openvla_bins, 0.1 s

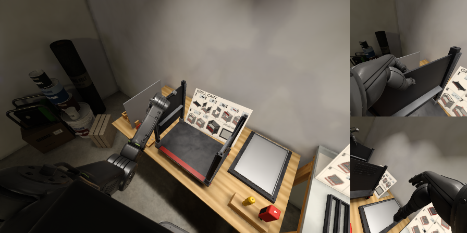R 525 247 389, -16 19 97, 7 -98 20, 81, tips 13 -10 103, 18 89 104, 3 90 105, -11 90 102, -24 88 86. L -51 -88 813, 41 17 90, 67 61 -42, 0, tips 13 -31 104, 17 -42 105, 4 -40 104, -11 -38 101, -22 -38 91. Base. Head 24 49. Camera 959, 0 -66 -75

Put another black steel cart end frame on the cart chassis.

128 128 128 128 128 128 255 128 128 128 128 128 128 128 128 128 128 128 128 128 128 128 128 131 129 128 128 128 0 128 128 128 128 128 128 128 128 128 128 128 128 128 128 128 128 128 128 128 128
